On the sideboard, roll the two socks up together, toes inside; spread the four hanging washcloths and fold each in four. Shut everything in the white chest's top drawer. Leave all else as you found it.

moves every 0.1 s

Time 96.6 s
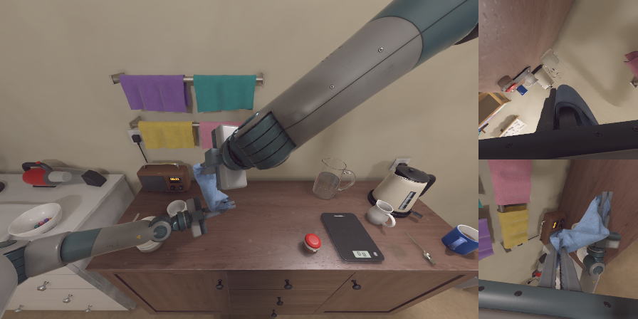C535 R472569340449566556512570429007e575473301 L493625355590509542469446578004e359599289 E500535

R502506499498500498500 L502499499471497486500
R502506499498500498500 L502499499471497486500e501497504
R502506499498500498500 L502498499471497486500
R501506499499500497500 L502498499473497487500
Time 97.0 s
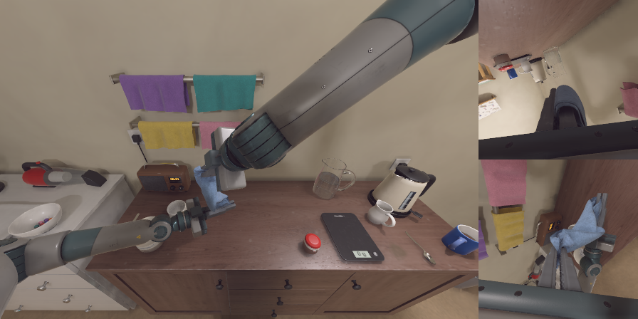C535 R473571341451568554514567427007e573473301 L493625355590509542459483590004e359598290 E500535

R501503499499500498500 L502499498481498491500e501498503
R501501498
hold
hold
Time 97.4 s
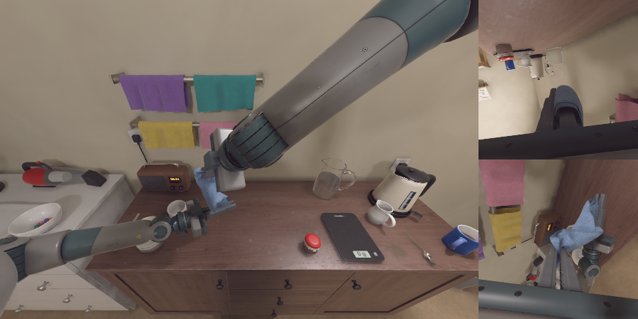C535 R473572340452570554515567427007e571472300 L493625355590509542458497591004e359598291 E500535

hold
hold
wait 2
L502498498
hold
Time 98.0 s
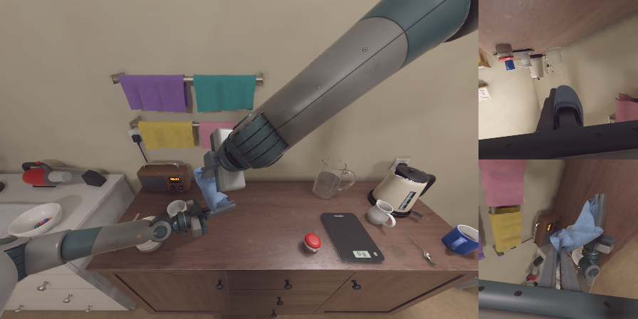C535 R473572340452570554515567427007e571472300 L493625355590509542458496591004e359598291 E500535

hold
hold
R501497499502499498500
R502496499504498497500
R502493498506496495500e493494494
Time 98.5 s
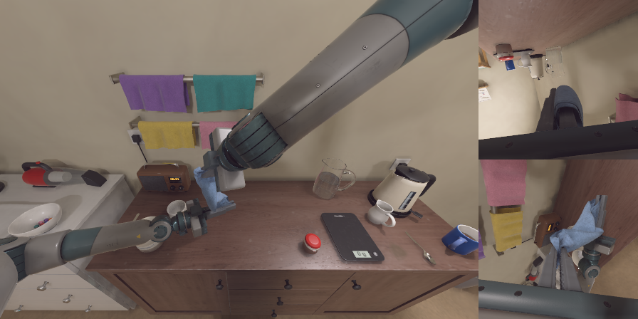C535 R473571341453569555517568428007e570471299 L493625355590509542458496591004e359598290 E500535

R502492497508495493500e491491491
R502491497509494492500
R502491498509495492500
R502492498508496493500
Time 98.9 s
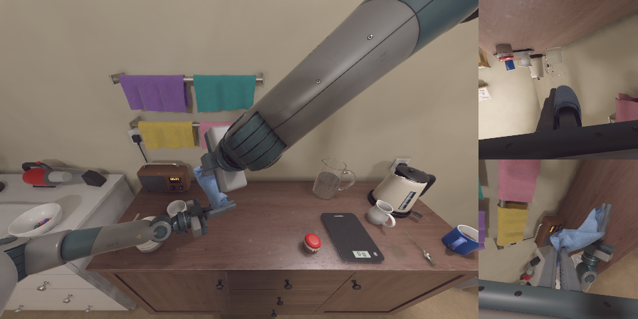C535 R473569340456568559528573437007e567467295 L493625355590509542458496591004e359598291 E500535

R501494498506497495500
R501496498
hold
hold
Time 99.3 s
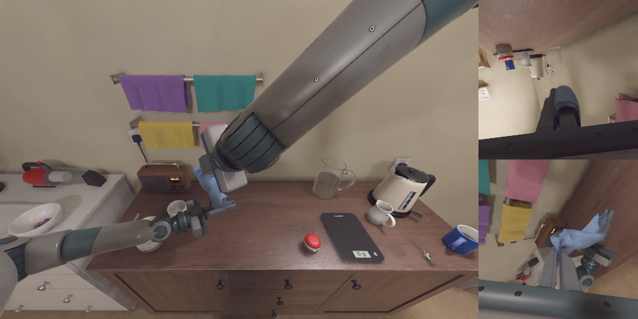C535 R473568340457567561532574441007e565465293 L493625355590509542458496591004e359598291 E500535

hold
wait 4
R502499498 L502499499498500499500
R504502494500499499500 L502499499490499495500
R506506489499499498500 L502498498481498490500
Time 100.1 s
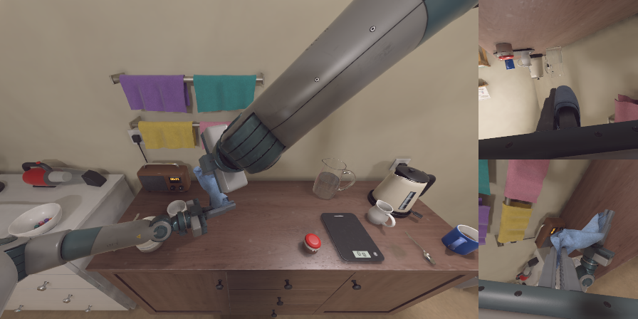C535 R473568339457567561533574441007e565465293 L493625355590509542457501590004e359598291 E500535

R508508485498499498500 L502498498474497487500
R508510484497500498500 L502498498472497486500e501500502
R508510485 L502499498471498486500
R508511486498500498500 L502499499471498486500
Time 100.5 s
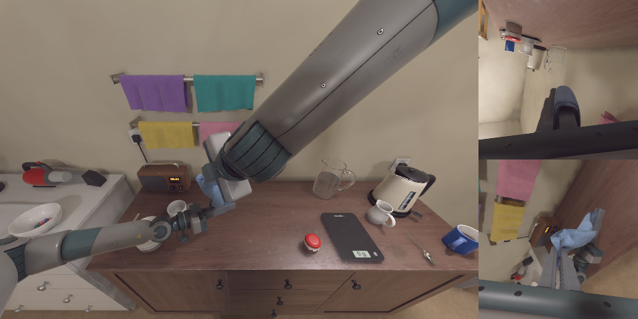C535 R476572335459570559535571439007e564465292 L493625355590508542458537583004e359598291 E500535

R508511487497499498500 L502499499471497486500
R507511487497499498500 L502499499472497486500e501500501
R507511487497500498500 L502499498472497486500
R507512488498500498500 L502499498472497486500
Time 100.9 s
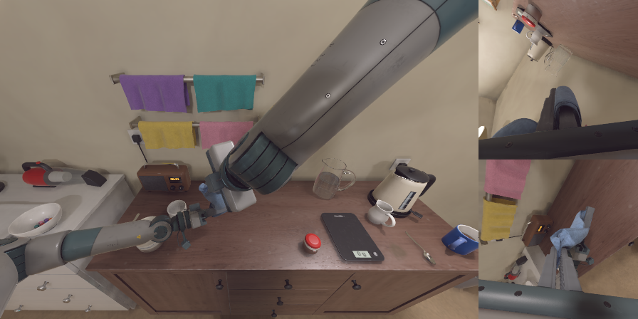C535 R478576330460573556537568437007e563466293 L493625355590508543465570561004e359598290 E500535

R507512489498500498500 L502499498471497486500
R507513490497499498500 L502499498471497486500e501502500
R508513491497500498500 L502498499471498486500
R508513492497500498500 L502498499472498486500e501501501
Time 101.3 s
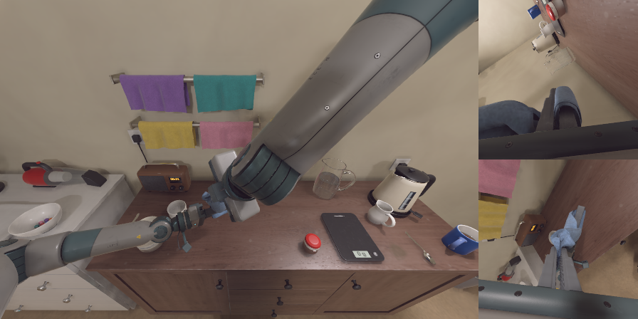C535 R480581327462576553538565435007e562467295 L493625355590508543477593530004e359599290 E500535

R508513493498500498500 L502499499472498486500
R507513493498500498500 L502498498472497486500
R507513493497500498500 L502498498471497487500
R507513494497500498500 L502498498471497487500
